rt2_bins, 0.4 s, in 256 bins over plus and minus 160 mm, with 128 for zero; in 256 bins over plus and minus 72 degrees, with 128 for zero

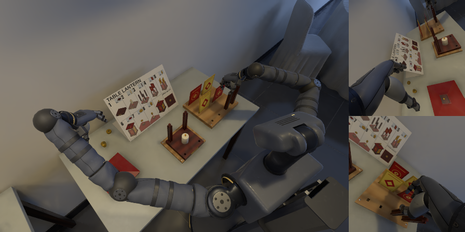R 512 -224 1025, 0 1 -100, 97 22 0, 20, tips 15 22 124, 15 72 125, 7 43 74, -10 40 66, -22 39 60. L 540 490 1146, 0 0 -100, -57 82 0, 96, tips 15 12 123, 21 -106 124, 4 -106 125, -13 -107 122, -28 -104 102. Base. Camera 8 435 1795, 52 -32 -79, -53 -85 0

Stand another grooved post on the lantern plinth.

0 127 92 127 128 128 128 200 128 128 128 128 128 128 128 128 128 128 128 128 128 128 128 128 128 128 128 128 128 0 128 128 128 128 128 128 128 128 128 128 128 128 128 128 128 128 128 128
